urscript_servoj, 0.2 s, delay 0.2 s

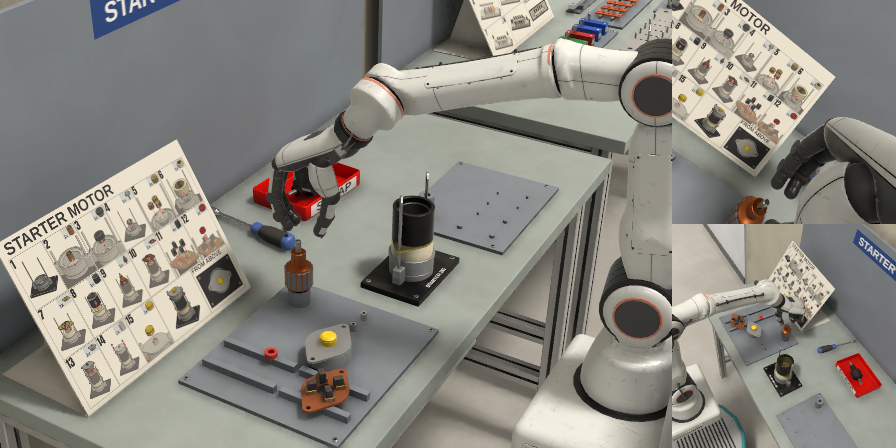R joints -10 -2 110 -21 42 6, 620 94 173, 0 0 -100, 100 0 0, 36, tips 21 38 176, 33 95 178, 9 95 178, -14 57 94, -30 55 85. Torso joints 437. Base. Camera -232 1410 1109, 44 -74 -51, -86 -52 0
servoj([-0.1695, -0.0320, 1.9128, -0.3685, 0.7259, 0.0976])
rq_move(188)
set_thumb([0.021, 0.038, 0.176])
set_index([0.033, 0.095, 0.178])
set_middle([0.009, 0.095, 0.178])
set_ring([-0.014, 0.057, 0.094])
set_little([-0.030, 0.055, 0.085])
set_torso([0.437])
set_base([0.000, 0.000, 0.0000])

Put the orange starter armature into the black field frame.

servoj([-0.1830, 0.0230, 1.9509, -0.3821, 0.6222, 0.1815])
rq_move(198)
set_thumb([0.021, 0.039, 0.177])
set_index([0.034, 0.093, 0.178])
set_middle([0.009, 0.094, 0.178])
set_base([0.000, 0.000, 0.0002])
